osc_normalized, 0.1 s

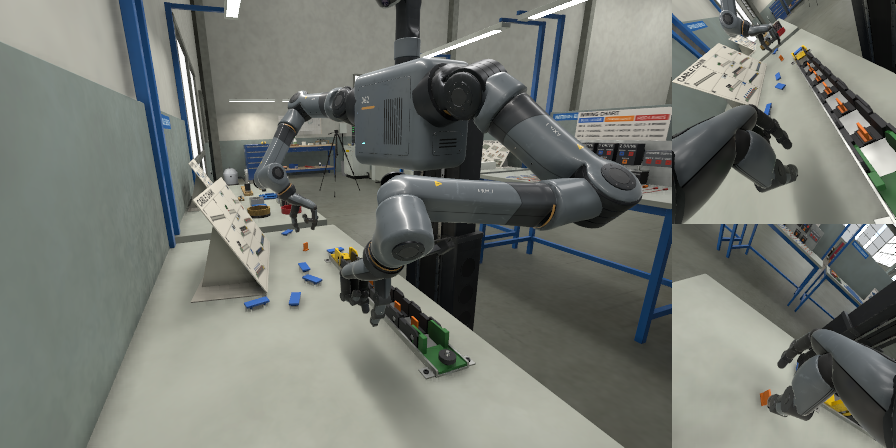R 205 -339 83, 1 -1 -100, -97 22 -1, 25, tips 17 18 123, 26 75 125, 6 44 75, -13 41 67. L 348 254 86, 0 -4 -100, 0 100 -4, 12, tips 17 -26 123, 25 -66 125, 6 -44 75, -13 -40 67. Base. Camera 657 702 410, -47 -84 -27, -87 49 -3

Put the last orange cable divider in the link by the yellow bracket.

[0.004, 0.008, -0.006, 0.000, 0.000, 0.014, 0.47, 0.000, 0.000, 0.000, 0.000, 0.000, 0.000, 0.000, 0.000, 0.000, 0.000, 0.000, 0.000, 0.000, 0.000, 0.000, 0.000, 0.000, 0.000, 0.74, 0.000, 0.000, 0.000, 0.000, 0.000, 0.000, 0.000, 0.000, 0.000, 0.000, 0.000, 0.000, 0.000, 0.000, 0.000]
